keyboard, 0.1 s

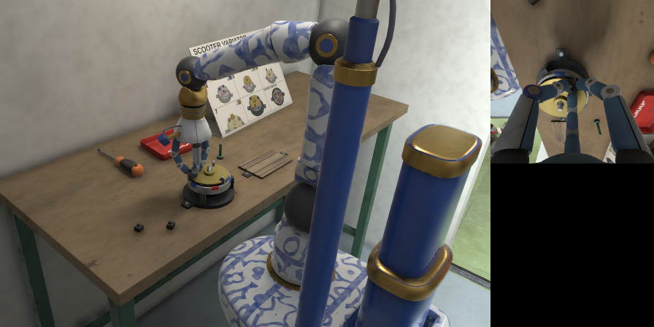R -100 585 968, 0 100 0, -33 0 94, 15, tips 0 -14 147, 14 8 146, -14 8 147. Base. Camera 667, 3 50 86, 100 -6 0

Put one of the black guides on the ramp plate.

> x15 thumb 0 -1 1 index 2 2 1 middle -2 1 1
